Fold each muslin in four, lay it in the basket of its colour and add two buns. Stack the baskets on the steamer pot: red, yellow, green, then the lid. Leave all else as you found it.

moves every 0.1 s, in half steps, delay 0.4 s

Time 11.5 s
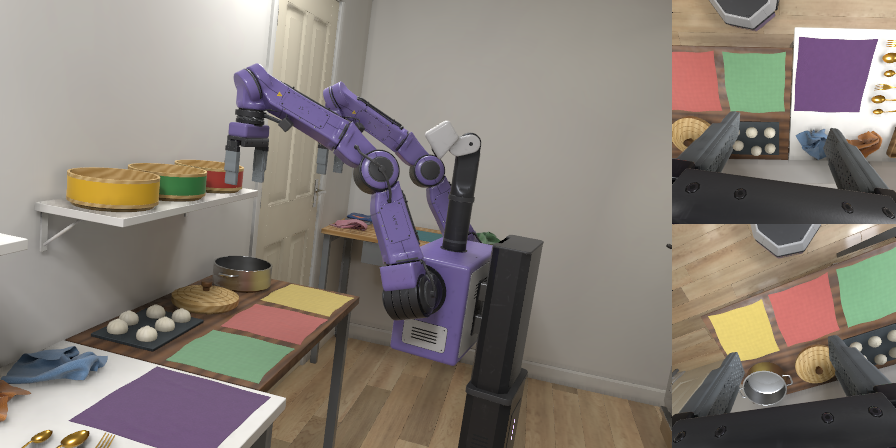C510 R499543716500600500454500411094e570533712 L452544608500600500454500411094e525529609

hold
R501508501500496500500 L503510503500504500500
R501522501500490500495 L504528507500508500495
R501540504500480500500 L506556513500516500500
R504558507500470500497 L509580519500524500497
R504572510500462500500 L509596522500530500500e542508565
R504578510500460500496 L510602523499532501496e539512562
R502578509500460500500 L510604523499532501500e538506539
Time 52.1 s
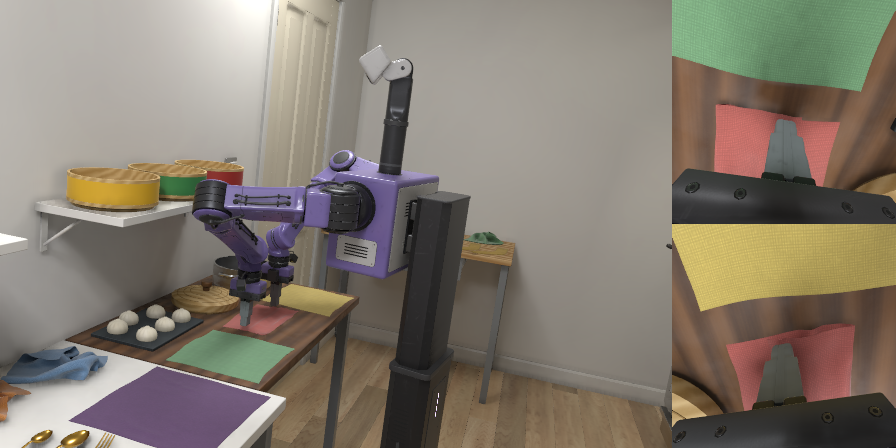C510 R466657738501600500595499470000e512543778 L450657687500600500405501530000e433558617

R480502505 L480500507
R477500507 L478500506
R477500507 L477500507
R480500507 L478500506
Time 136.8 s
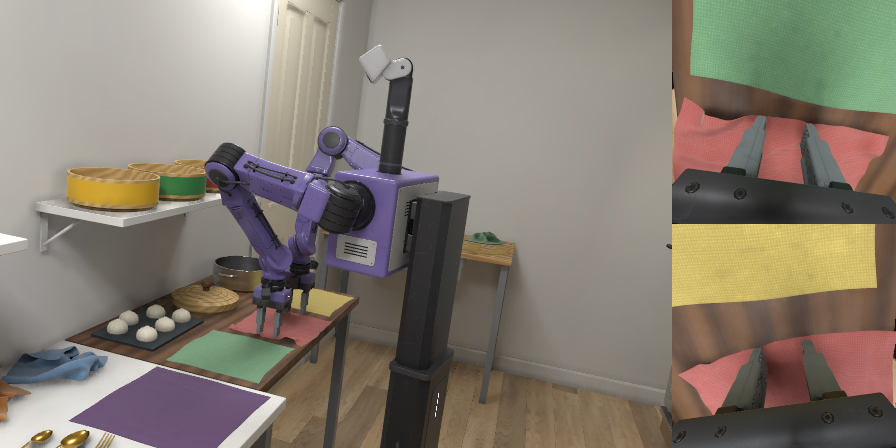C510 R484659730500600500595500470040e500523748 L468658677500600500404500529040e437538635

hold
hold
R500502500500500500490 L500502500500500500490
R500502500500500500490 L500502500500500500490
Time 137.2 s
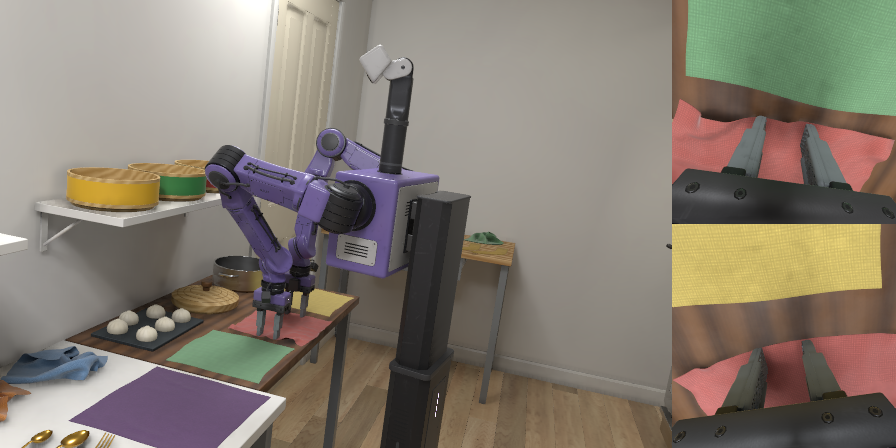C510 R484660730500600500595500470040e499524747 L469660677500600501404500529040e437539636

L499500501500500500503
R499502501500500500503
hold
hold
R500502500500500500490 L500502500500500500492
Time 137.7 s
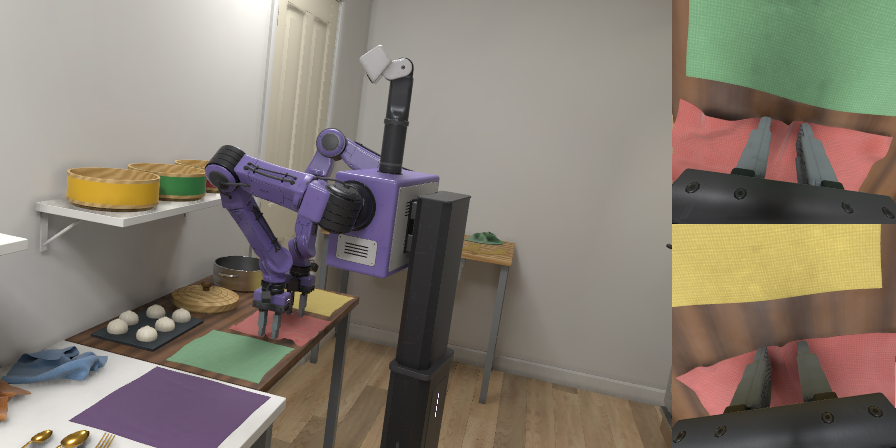C510 R484660730500600500595500470030e499524747 L469660677500600501404500529030e437539636

R500502500500500500490
hold
R500502500500500500503
R500502500500500500496 L500502500500500500493
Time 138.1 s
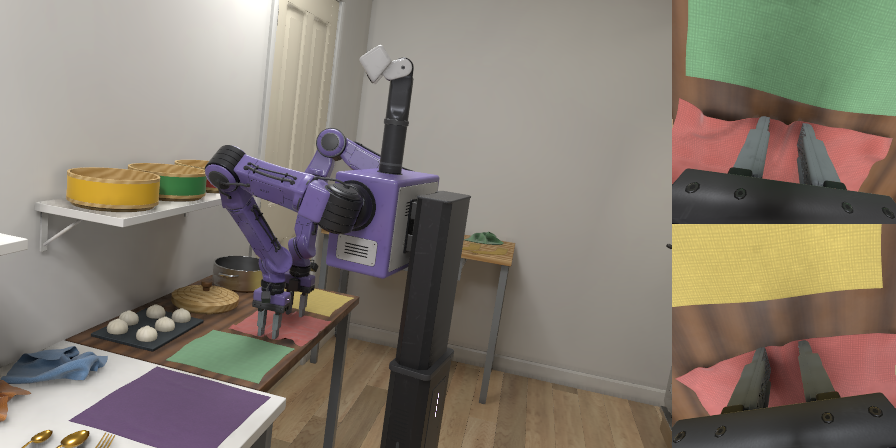C510 R484660730500600500595500470033e499524747 L469660677500600500404500529033e437539636

hold
hold
hold
R499502501500500500492 L500500500500500500493
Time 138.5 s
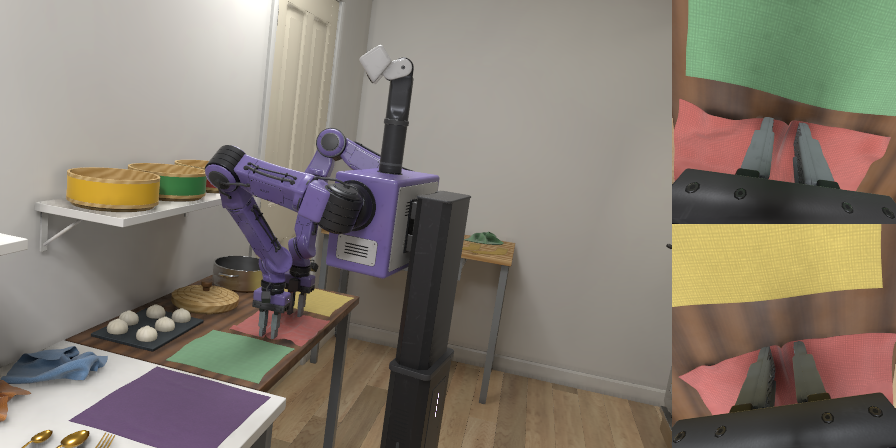C510 R484660730500600500595500470024e499524746 L469660677500600500404500529025e437539636

hold
R499502501500500500496 L500502500500500500496
hold
R501502501501500499495 L499502501500500500495
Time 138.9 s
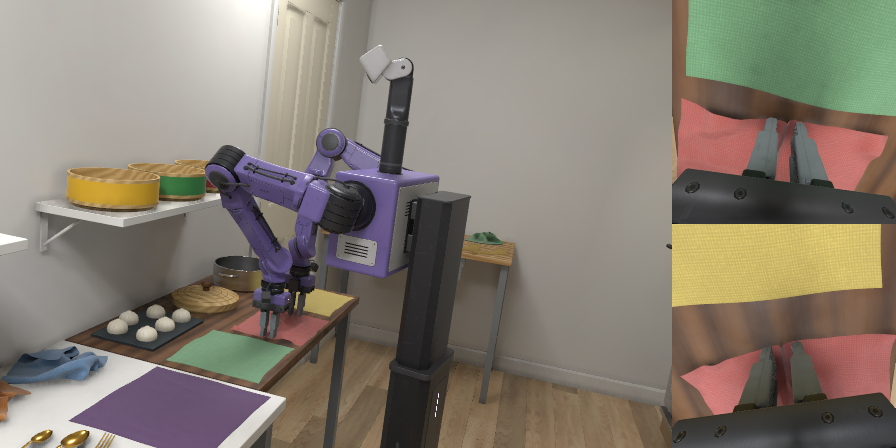C510 R484660730500600500595500470019e499524746 L469660677500600500404500529018e437539636

hold
hold
R500502500
L500500500
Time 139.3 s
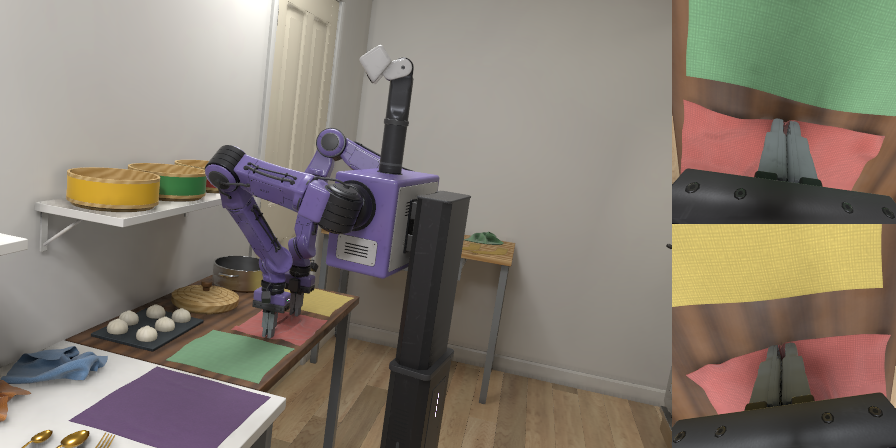C510 R484660730500600500595500470006e499524746 L469660677500600500404500529005e437539636

hold
R500500500
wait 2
R500490500 L499490501
R500478500 L499478501
R499462501 L496462501
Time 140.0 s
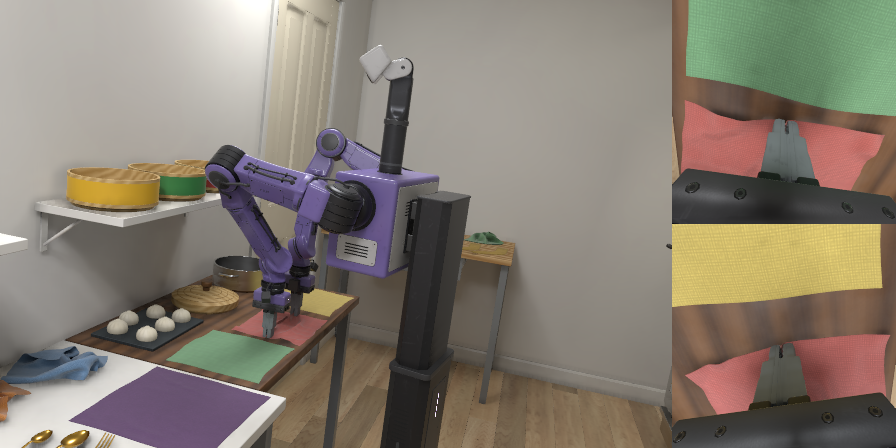C510 R484660730500600501595500470002e499524746 L469660677500600500404500529002e437539636

R499452501 L496450501
R496444501e539466543 L494444503e506458473
R491442502 L491442502
R487444504 L486444505
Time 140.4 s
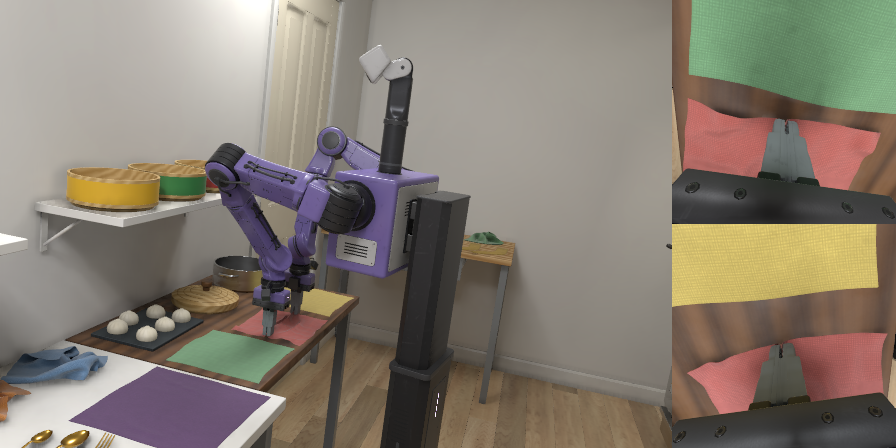C510 R484658730500600501595500470002e499523747 L468658678500600501404500529002e437538635

R483446505 L480446507
R481448506 L477448507
R477448507 L474450507
R471452510 L468452510
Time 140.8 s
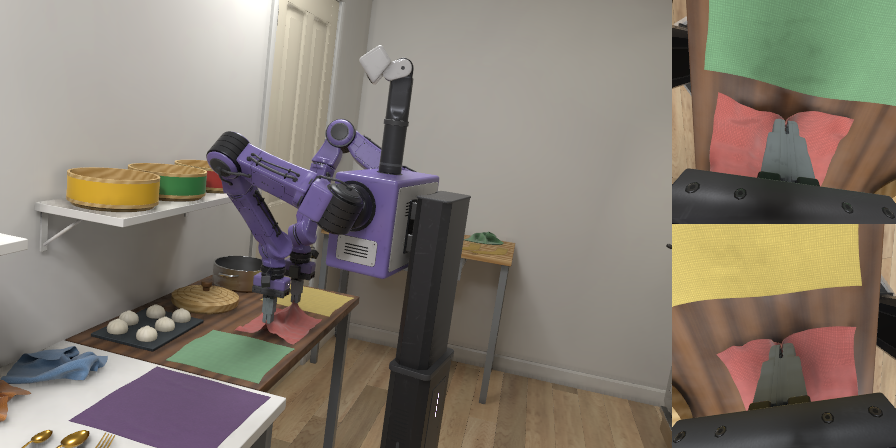C510 R483648730500600501595500470002e505517753 L467648678500600501404500529002e438531631

R466456509 L464456511e502484466
R458464513 L457464515e499494469
R454472515 L454472515
R457482515 L457482515
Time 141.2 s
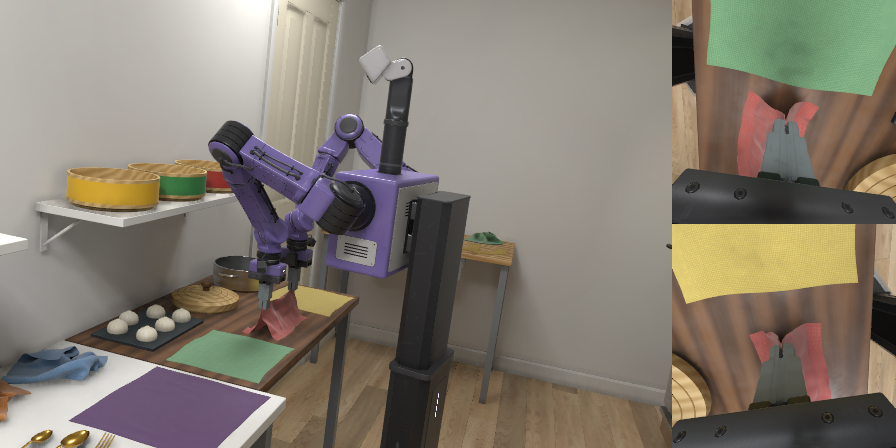C510 R479638732500600501595500470002e513512760 L462638679500600501404500529002e441523625

R467488511 L467488511
R480494507 L481494506
L491496502
hold
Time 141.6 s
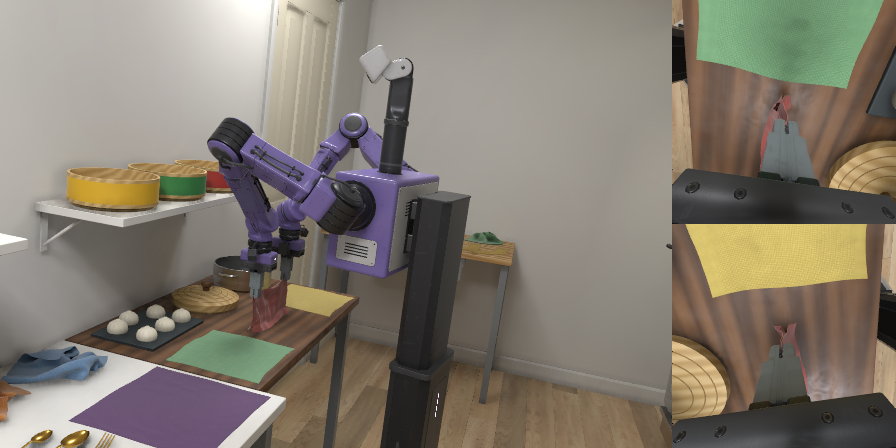C510 R472633734500600501595500470002e515512763 L456633681500600501404500529002e441522621

hold
hold
hold
hold
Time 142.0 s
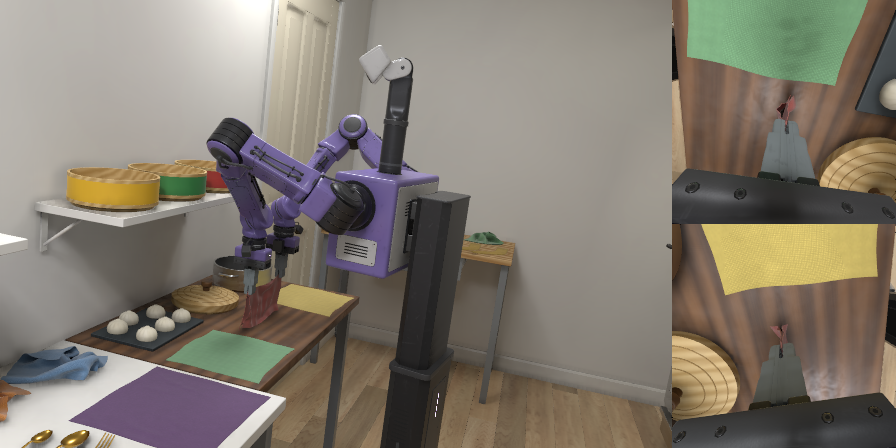C510 R469632735500600501595500470002e515513764 L452631683500600500404500529002e440522620

hold
hold
hold
hold
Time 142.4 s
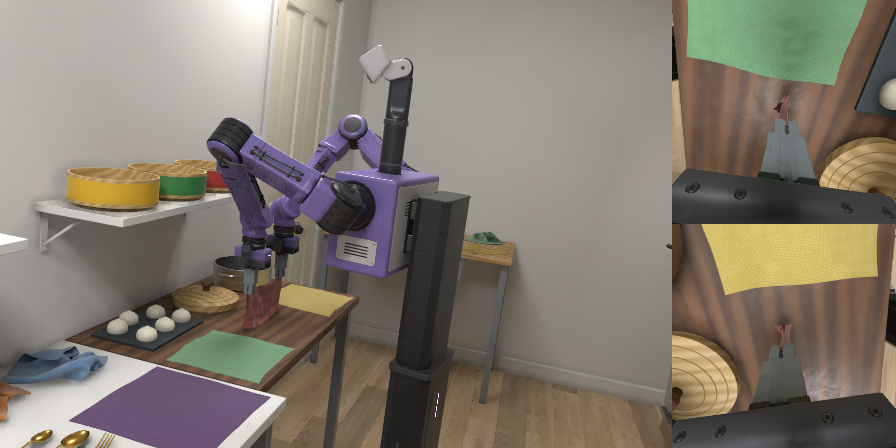C510 R469632735500600501595500470002e515513764 L452631683500600500404500529002e441522619

R507506496500500503500 L506506497501500501500
R514512495500500506500 L514512495501500504500
R526520493502500509500 L527522492502500509500
R533526489505500512500e491482466 L534526491504502513500
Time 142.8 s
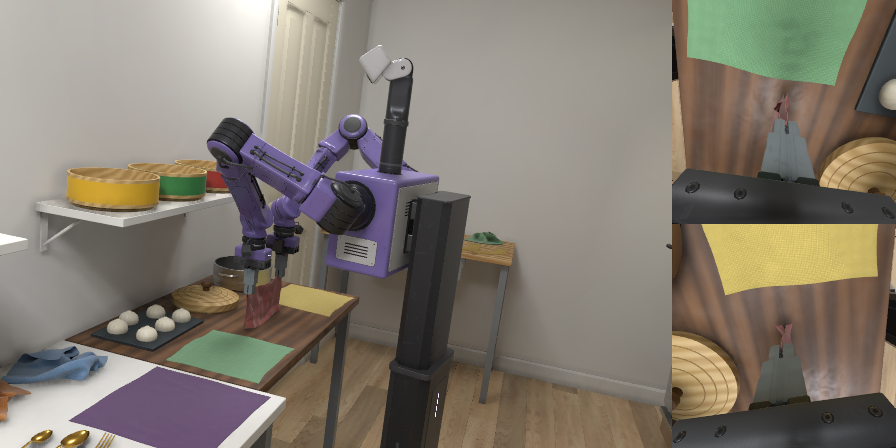C510 R469632735500600501595500470002e515513764 L452631683500600500404500529002e441522619

R537530488505500514500e482476444 L540530488505502514500
R539532487505500514500e475474421 L539532487505500514500
R536530489505500514500e472472394 L537530488506500513500
R533530489505500514500e470480379 L533530489505500512500
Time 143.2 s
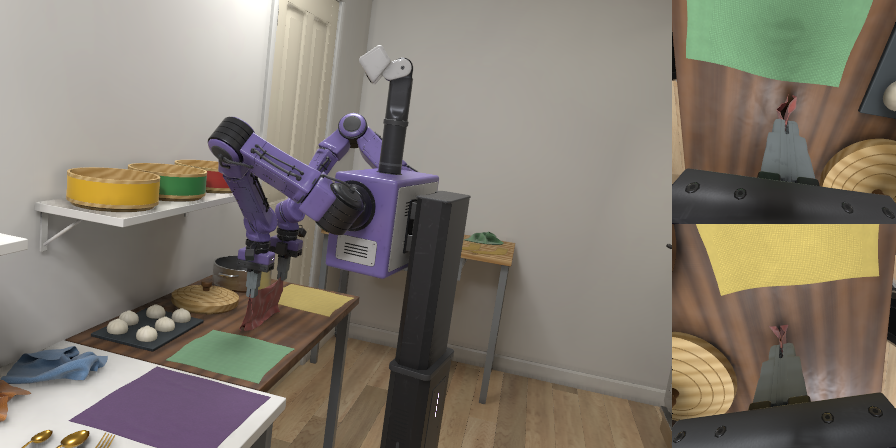C510 R471634734497600501595503470002e515512762 L455634682497600501404497529002e441521621

R537530491505500512500e477498429 L533530489504500513500
R540532488504500510500e485526522 L535532488504500513500
R537534488504500513500 L536534489505500514500
R533538489502500514500 L536536492505500514500
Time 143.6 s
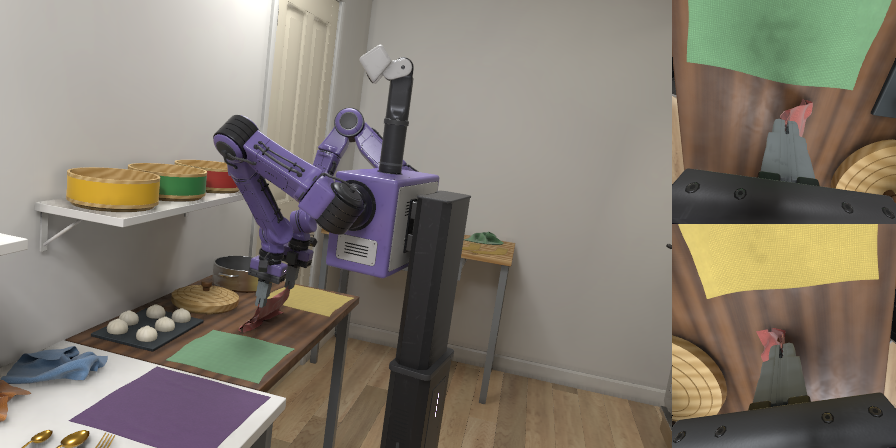C510 R478640732488599504595513470002e511507750 L462639680488599504405487530002e442520629

R530538492502500517500 L534538493505500514500
R530538489503500516500 L533540489504500513500
R530540486504500513500 L532542488505500512500
R529542487504500510500 L532542488504500510500
